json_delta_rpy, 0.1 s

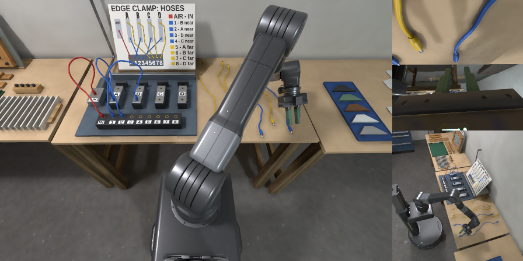R 400 -436 869, -69 -15 -71, 22 -98 0, 26. Base. Head 0 55. Camera -96 -2 1514, 57 0 -82, 0 -100 0

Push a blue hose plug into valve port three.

{"arm": {"position": {"x": -0.1, "y": 0.1, "z": -3.8}, "rotation": {"roll": 0.0, "pitch": 0.1, "yaw": -1.5}}}
